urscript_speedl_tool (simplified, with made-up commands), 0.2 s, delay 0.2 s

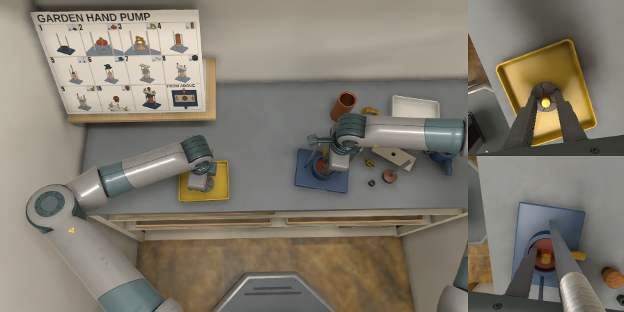R 287 1049 362, 0 100 0, 16 0 99, 32. L -96 1084 320, 0 100 0, 16 0 99, 32. Base. Camera 1916, 0 94 35, 100 0 0

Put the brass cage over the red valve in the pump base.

right: speedl(in_tool([-0.003, 0.000, -0.122, 0.00, 0.00, 0.00]), a=5)
right: rq_move(192)
left: speedl(in_tool([0.001, -0.001, -0.095, 0.00, 0.00, 0.00]), a=5)
left: rq_move(192)
set_base([0.000, 0.000, 0.00])
